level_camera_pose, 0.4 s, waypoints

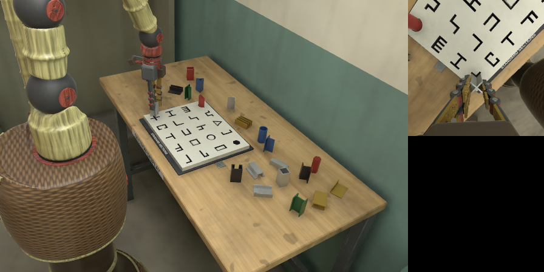R -161 783 1215, 0 100 0, -28 0 -96, 24. Base. Camera 876, 3 61 79, 100 -4 0
R460696554500600500472500404024 B500500500

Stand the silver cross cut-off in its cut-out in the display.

R460696554500600500472500404000
